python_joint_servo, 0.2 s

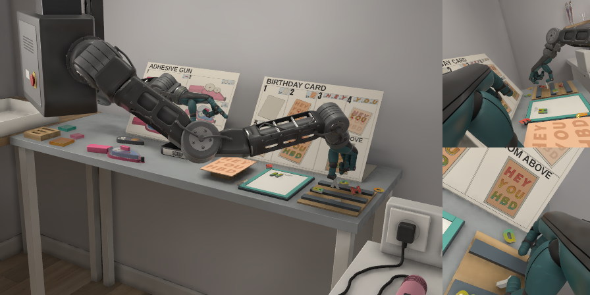R joints 41 36 -2 59 51 -74 -39, 657 -502 907, 0 0 -100, 93 36 0, 20, tips 16 23 106, 17 71 107, 6 43 74, -10 40 66. L joints 43 33 -66 121 26 -36 51, 443 -108 997, 12 -61 -78, -68 52 -51, 72, tips 15 12 123, 15 -106 124, 6 -44 75, -10 -40 66. Torso joints 353. Base. Camera -364 -1582 1435, 48 83 -30, 87 -49 3
right.servo_j([0.716, 0.628, -0.034, 1.021, 0.898, -1.290, -0.678])
right.gripper.move(0.020)
right.move_thumb(0.016, 0.023, 0.106)
right.move_index(0.017, 0.071, 0.107)
right.move_middle(0.006, 0.043, 0.074)
right.move_ring(-0.010, 0.040, 0.066)
left.servo_j([0.759, 0.578, -1.159, 2.108, 0.456, -0.637, 0.888])
left.gripper.move(0.072)
left.move_thumb(0.015, 0.012, 0.123)
left.move_index(0.015, -0.106, 0.124)
left.move_middle(0.006, -0.044, 0.075)
left.move_ring(-0.010, -0.040, 0.066)
torso.move(0.353)
base.move(0.000, 0.000, 0.000)

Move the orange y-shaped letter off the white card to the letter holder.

right.servo_j([0.717, 0.619, -0.038, 1.002, 0.895, -1.273, -0.688])
right.move_index(0.017, 0.072, 0.107)
left.move_index(0.016, -0.106, 0.124)
left.move_middle(0.006, -0.043, 0.075)
